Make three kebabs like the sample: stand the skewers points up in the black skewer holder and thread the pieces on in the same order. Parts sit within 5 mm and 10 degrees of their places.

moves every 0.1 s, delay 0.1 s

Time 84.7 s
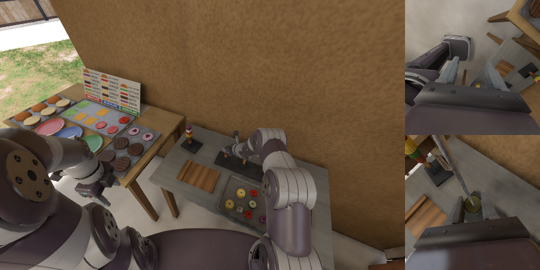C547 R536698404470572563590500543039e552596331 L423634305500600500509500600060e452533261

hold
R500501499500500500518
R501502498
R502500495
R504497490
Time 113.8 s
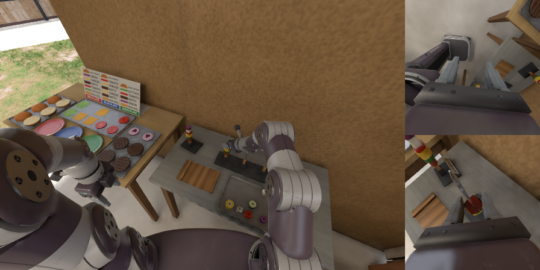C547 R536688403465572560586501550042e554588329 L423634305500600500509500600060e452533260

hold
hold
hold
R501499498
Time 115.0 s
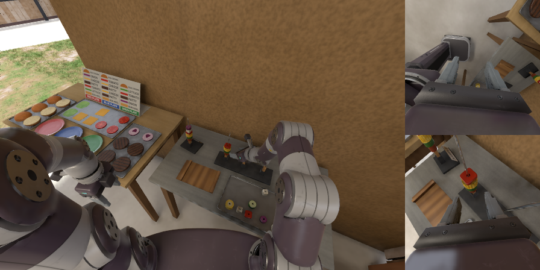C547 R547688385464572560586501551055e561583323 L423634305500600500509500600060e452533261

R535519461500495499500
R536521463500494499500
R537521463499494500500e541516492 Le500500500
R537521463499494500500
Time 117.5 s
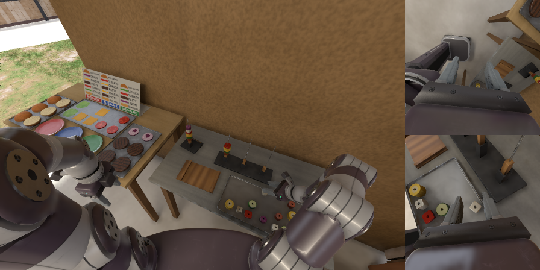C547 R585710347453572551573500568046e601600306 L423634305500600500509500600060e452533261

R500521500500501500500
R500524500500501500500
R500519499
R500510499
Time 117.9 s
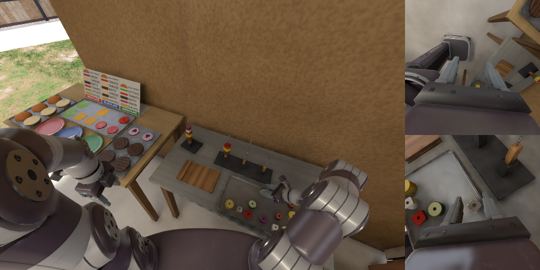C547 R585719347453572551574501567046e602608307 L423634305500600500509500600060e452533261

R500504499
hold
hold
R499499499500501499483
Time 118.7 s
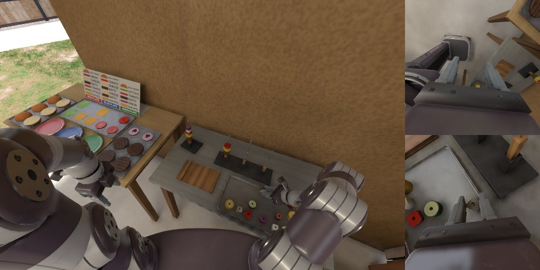C547 R585721347454572552575500566032e602611307 L423634305500600500509500600060e452533261

R500494499500500500495
R499488499
R496478502
R492470505500501500500
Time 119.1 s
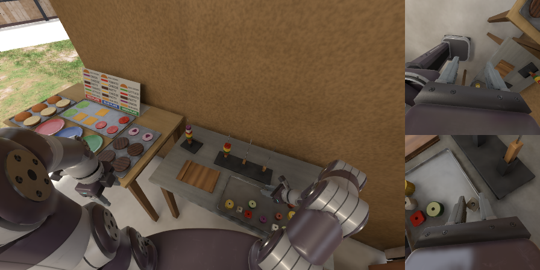C547 R585718347455573552575500566032e601608307 L423634305500600500509500600060e452533261

R486464511500503501500
R480462517501504501500
R475461522501505501500
R472463524501506501500
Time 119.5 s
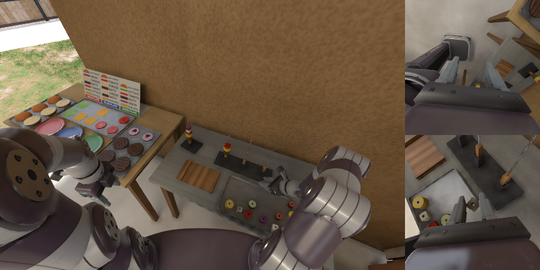C547 R579703353458573554578500562032e595595309 L423634305500600500509500600060e452533261

R471463526500507501500
R471463526500507501500
R471462526501506500500
R472463525501506500500
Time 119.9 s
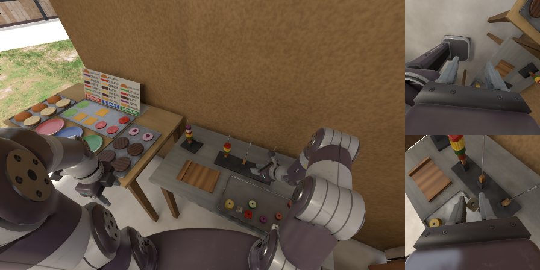C547 R567687364463573558585500553032e581580312 L423634305500600500509500600060e452533261

R472463525501507501500
R472463526500507501500
R472463525500506500500
R472463525501506500500
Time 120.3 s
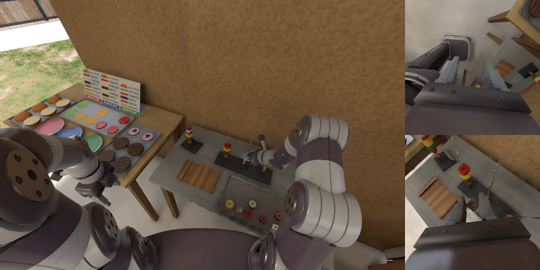C547 R555672375470573562590500544032e566568312 L423634305500600500509500600060e452533261

R472463526501506501500
R474465526500506501500
R478469524500505500500
R484475522
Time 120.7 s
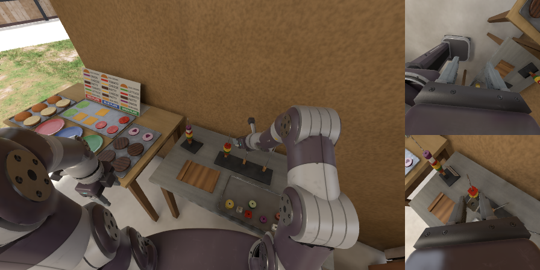C547 R543657387475572564593500536032e555559309 L423634305500600500509500600060e452533261

R490483517501501500500
R495489511
R498495504
hold
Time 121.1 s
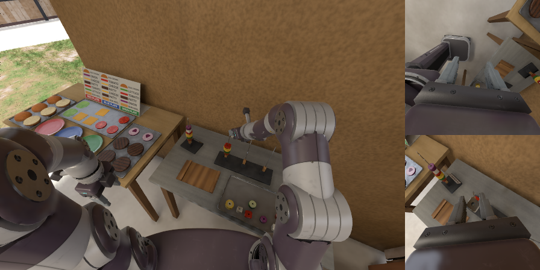C547 R539651393477572565594499534032e551557309 L423634305500600500509500600060e452533261

hold
R501499499
hold
hold
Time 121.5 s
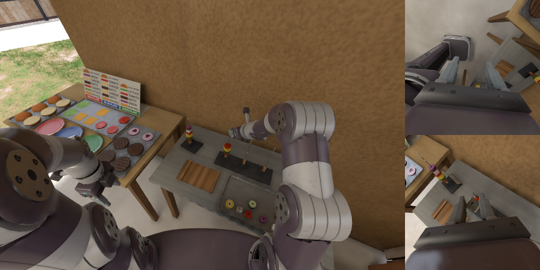C547 R539651394477572565594499534032e551557310 L423634305500600500509500600060e452533261

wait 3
R501499498
R501499497
hold
hold
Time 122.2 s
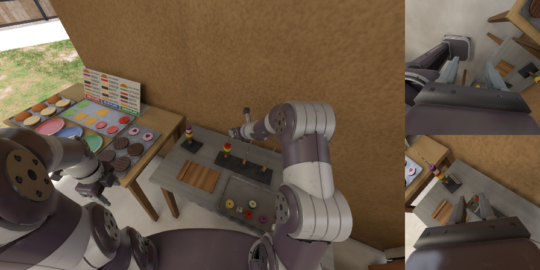C547 R540651393477572565594499534032e551556309 L423634305500600500509500600060e452533261

hold
R498499505
R495499512
R493499519
R493499522500501501500
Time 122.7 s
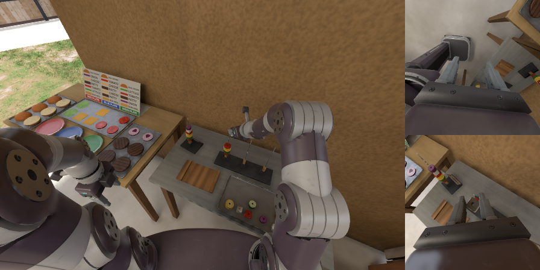C547 R539651396477572565594499534032e550557311 L423634305500600500509500600060e452533261

R494502516
R497504509
R499507502
R500512499
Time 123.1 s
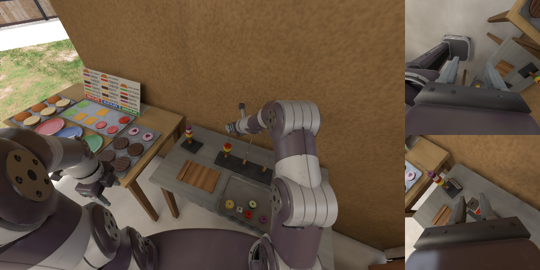C547 R536652403477572565594500534032e549561316 L423634305500600500509500600060e452533260

R501524499
R501536500
R501545500
R501548500
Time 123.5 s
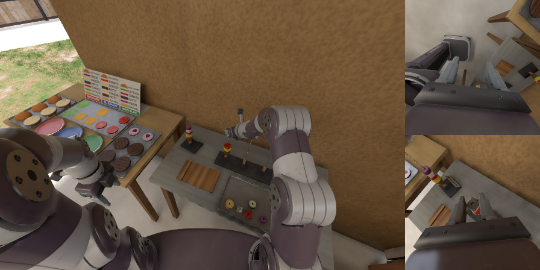C547 R536665403476572565594500534032e549572321 L423634305500600500509500600060e452533261

R501541499
R501530498e501523511
R501516498 Le500500500
R500507498500500500514
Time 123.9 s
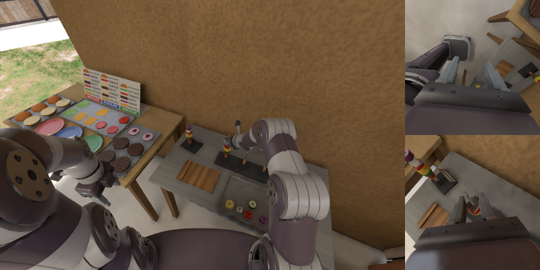C547 R536681403476572565594501534032e549582325 L423634305500600500509500600060e452533261

hold
R500499499
hold
R501499499
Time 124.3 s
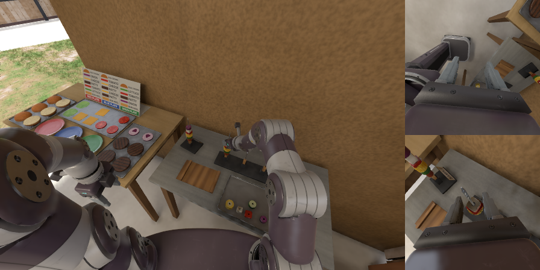C547 R536682403476572565594500534046e549583326 L423634305500600500509500600060e452533261

R502498495
R504497489
R507496480
R512496472
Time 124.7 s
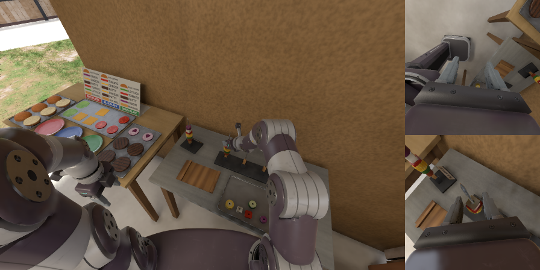C547 R537682401476572565594501534046e550582324 L423634305500600500509500600060e452533260

R519499466
R526503463500499500500
R532508464
R537512465500499500500
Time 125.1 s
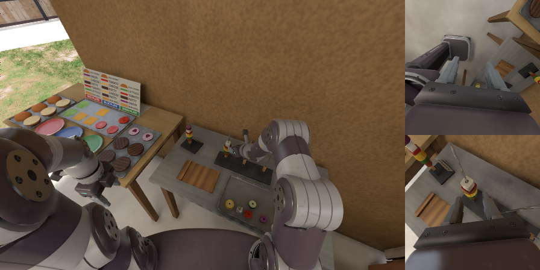C547 R545681388476572565594500534046e555577319 L423634305500600500509500600060e452533261

R539514467500499500500
R541514468500499500500
R541513468
R541514467499499499500
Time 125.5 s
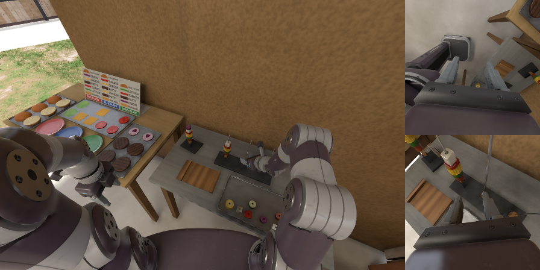C547 R561687374475572565593501536046e568579315 L423634305500600500509500600060e452533261

R540514467
R540513468500499499500
R540513468500499500500
R541514468500499500500
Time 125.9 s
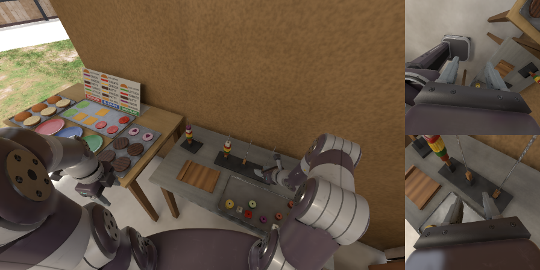C547 R578693361474572564593500537046e584583309 L423634305500600500509500600060e452533261

R541514468499499499500
R540514467499499499500
R540513468
R540513468499499500500
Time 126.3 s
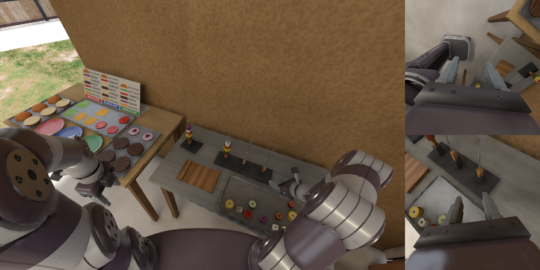C547 R595699347473572564592500539046e599589299 L423634305500600500509500600060e452533261

R540513468
R540513468499499499500
R540513468500499499500
R539513469500499499500
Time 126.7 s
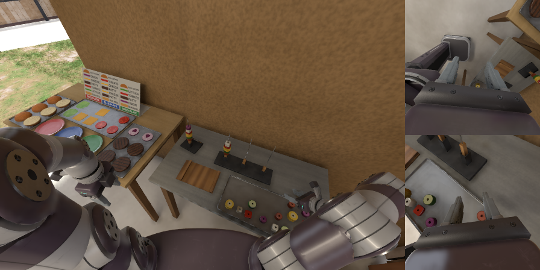C547 R612705334471572563591501541046e611596288 L423634305500600500509500600060e452533261

R535512472
R530510476499499499500
R522507483
R513504490
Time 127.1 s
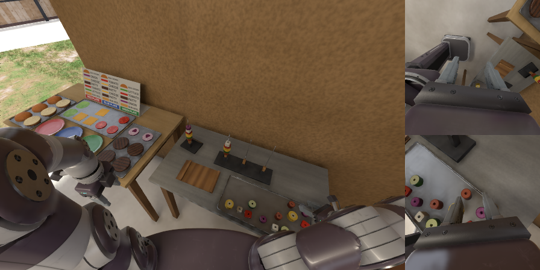C547 R627710322470571563591500542046e619604278 L423634305500600500509500600060e452533261

R505501496
hold
hold
hold
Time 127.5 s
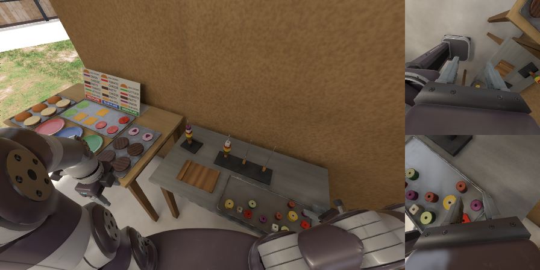C547 R631711319470572563591500542046e620606275 L423634305500600500509500600060e452533261

hold
hold
R499499501
R499498502
hold
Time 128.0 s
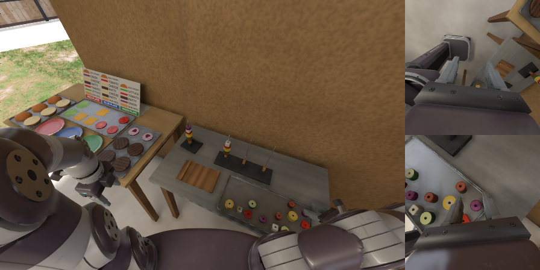C547 R631711320471572563591500542046e620606276 L423634305500600500509500600060e452533261

hold
hold
R499506501
R499514502
R499522502
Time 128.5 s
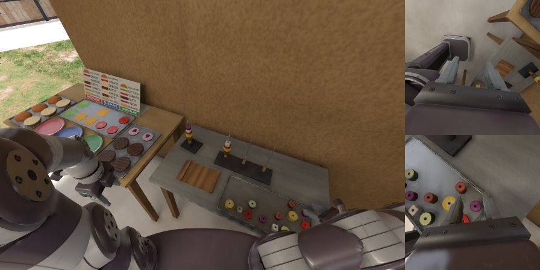C547 R631712320471572563591500542046e620607276 L423634305500600500509500600060e452533261

R499525502
R499519501
R499511500
R499505499
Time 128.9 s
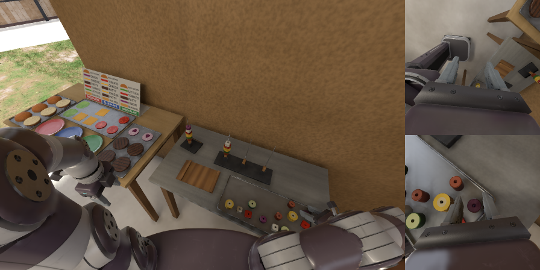C547 R631722321470572563591501542046e620617277 L423634305500600500509500600060e452533261

hold
hold
R500499500500500500482
hold
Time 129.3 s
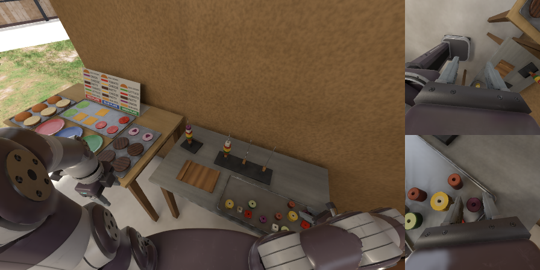C547 R631723321471572563591500542046e620618277 L423634305500600500509500600060e452533261

R499499500
hold
R499498500
R499494500500500500496
R498487500
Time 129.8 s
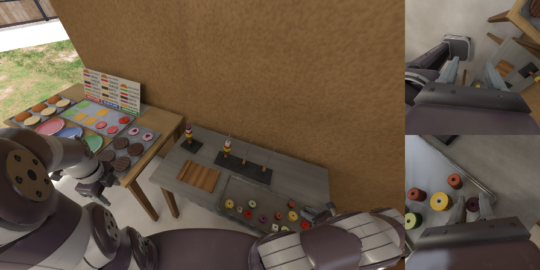C547 R631723321470572563591500542031e620618277 L423634305500600500509500600060e452533261

R494478503
R489471508
R480469515
R472469521
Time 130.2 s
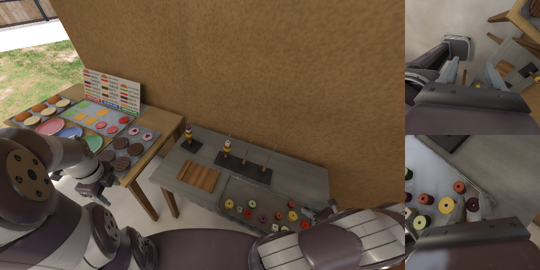C547 R629715322471572563591500542031e619609278 L422634305500600500509500600060e451533261

R465470526
R460472530
R459474531e479472526 Le500500500
R459474531e476473525
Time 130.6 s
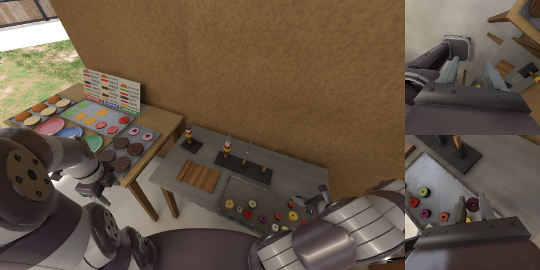C547 R615703333471573562591500542031e612595287 L423634305500600500509500600060e452533261

R459474530e473474524 Le499500501
R459473531
R459473531
R459473530502500501500
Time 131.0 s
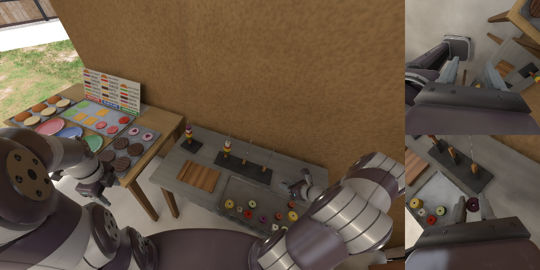C547 R598692346471573562591500542031e600583297 L423634305500600500509500600060e452533261

R458474530
R458474531
R459473531
R459473530
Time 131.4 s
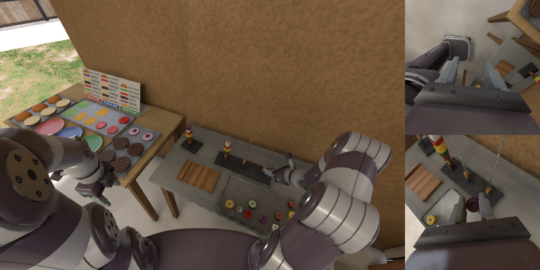C547 R581681359471572563591500542031e585573304 L423634305500600500509500600060e452533261

R459473530
R460473530
R460473530
R460473530
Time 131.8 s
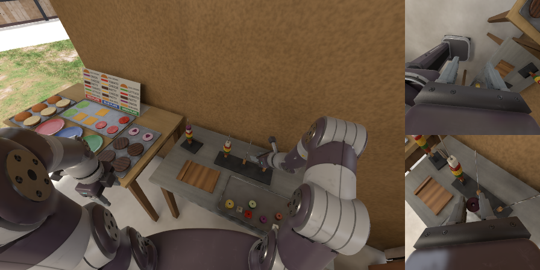C547 R564671371471572563591500542031e570565308 L423634305500600500509500600060e452533261

R460474530
R463474529500499501500
R469476528
R476479525
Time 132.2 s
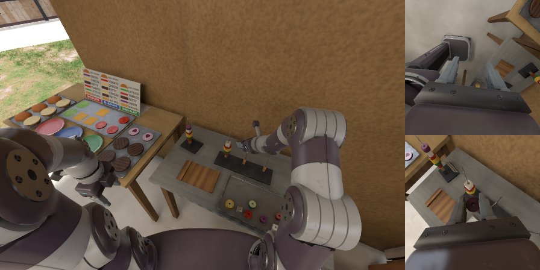C547 R547660385471572563591500542031e558560309 L423634305500600500509500600060e452533261

R484484518
R492489511
R498495504
hold
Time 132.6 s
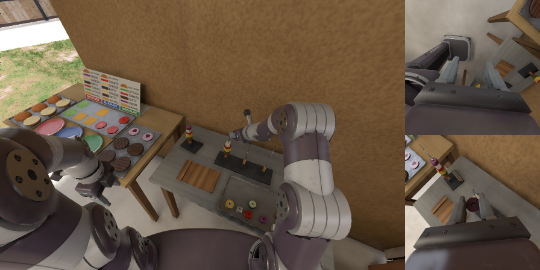C547 R540653393471572563591500542031e553559311 L423634305500600500509500600060e452533261

hold
hold
hold
R500499499
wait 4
R501499497
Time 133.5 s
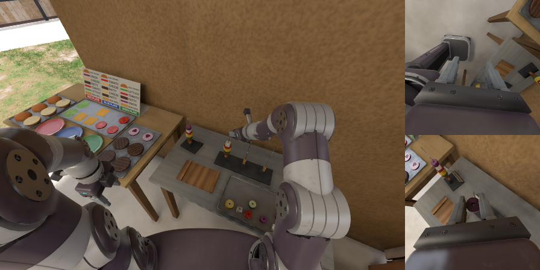C547 R540653394470572563591500542031e553559312 L423634305500600500509500600060e452533261

hold
hold
hold
R498499504
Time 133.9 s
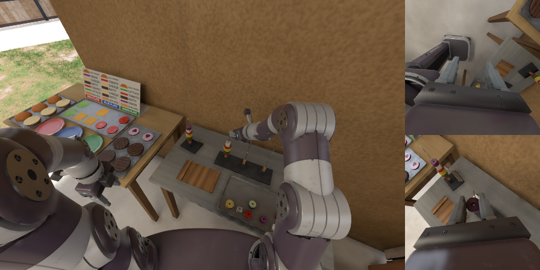C547 R540653393470572563591500542031e553558311 L423634305500600500509500600060e452533261

R495499510
R492500517
R491499521
R493501517
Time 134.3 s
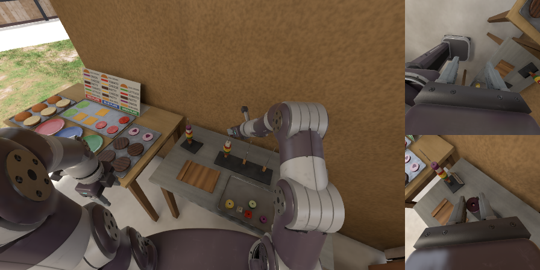C547 R538653399470572562590500543031e552560314 L423634305500600500509500600060e452533261

R496503510
R499505504
R500508500501500500500
R501516499
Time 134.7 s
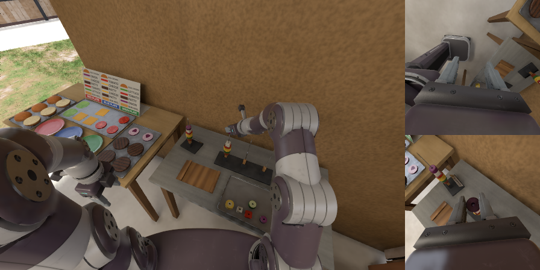C547 R536656403470572563591500543031e551563318 L423634305500600500509500600060e452533261

R501525499
R501535500
R500541500
R500535499
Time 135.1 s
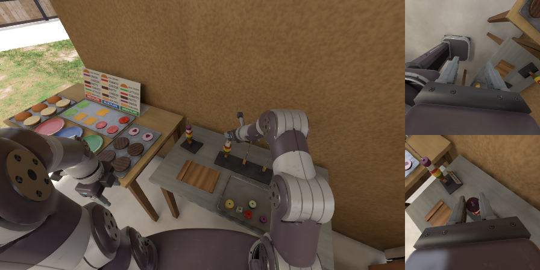C547 R536668403470572563590500543031e551571322 L423634305500600500509500600060e452533261

R501525498
R501513498
R500505499501501500513
R500501499
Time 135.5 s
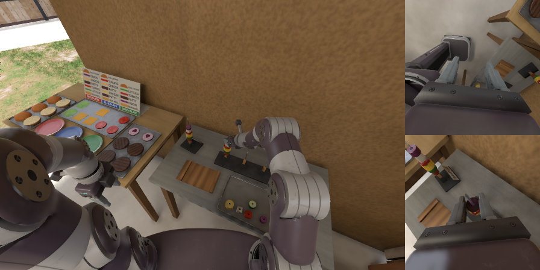C547 R536678403470572563591500542032e552580325 L423634305500600500509500600060e452533260

R500499499500500500500
hold
R501499498
R502499495
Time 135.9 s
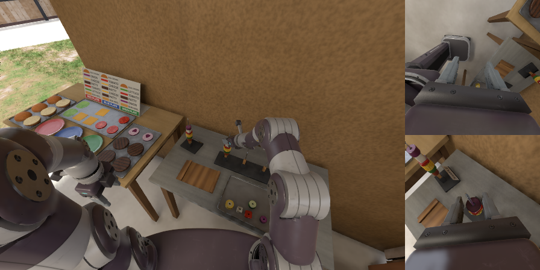C547 R536678403471572563591500542044e551581325 L423634305500600500509500600060e452533261

R504497490
R509496480
R514496472
R519500464
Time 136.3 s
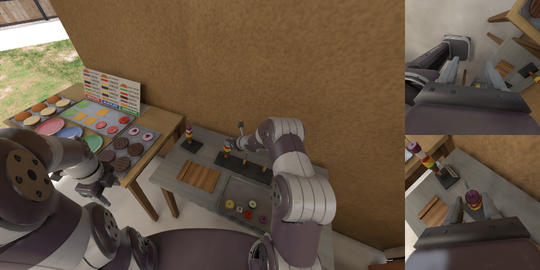C547 R539677397471572563591500542044e553578322 L423634305500600500509500600060e452533260

R523505460
R526511458e519497490 Le501500500
R527516459
R528519459
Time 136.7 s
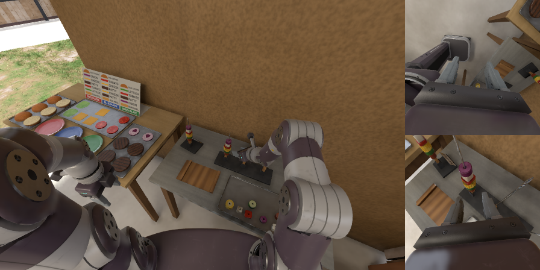C547 R549680381471571563591500542044e559575316 L423634305500600500509500600060e452533261

R529519459
R529518459500500499500
R529519458
R529519458
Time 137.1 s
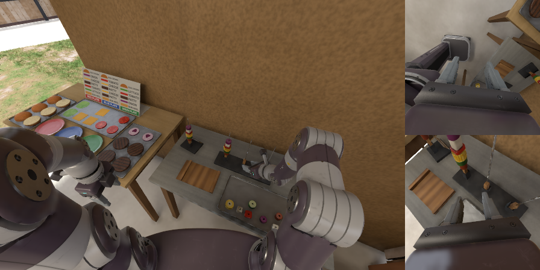C547 R561688363471571564591500542044e570579312 L423634305500600500509500600060e452533261

R529519458
R529519459
R530519459
R530520458499500499500
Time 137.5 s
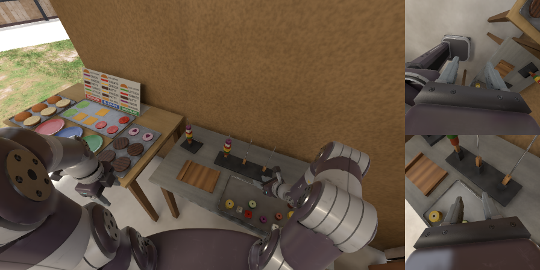C547 R573696346470571564591500542044e585585305 L423634305500600500509500600060e452533261

R529519458
R529519459
R529518460
R526517463
